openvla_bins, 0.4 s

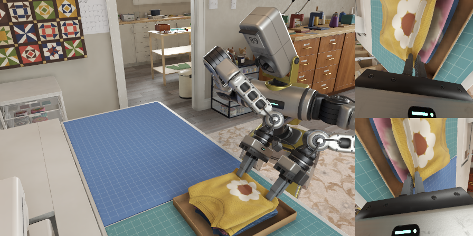R 216 187 920, -51 86 0, -72 -43 -54, 7. L 280 233 813, -57 81 10, 67 39 63, 7. Base. Camera 1395, -3 -91 -42

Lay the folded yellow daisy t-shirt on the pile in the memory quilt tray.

134 131 133 128 128 128 9 134 131 133 129 128 127 11 128 128 128
